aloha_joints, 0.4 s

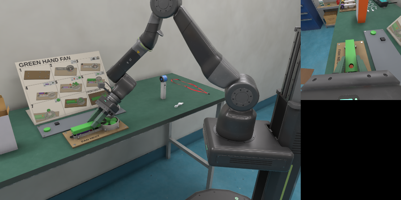R joints 10 51 84 81 40 63, 657 30 848, 57 54 -62, 68 -73 -1, 33. Torso joints 429. Base. Camera 312 840 1335, 11 -91 -41, -99 -12 0
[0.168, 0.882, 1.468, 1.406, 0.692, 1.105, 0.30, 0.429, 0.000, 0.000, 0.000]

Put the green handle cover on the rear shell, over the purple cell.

[0.171, 0.895, 1.467, 1.419, 0.692, 1.085, 0.00, 0.429, 0.000, 0.000, 0.000]
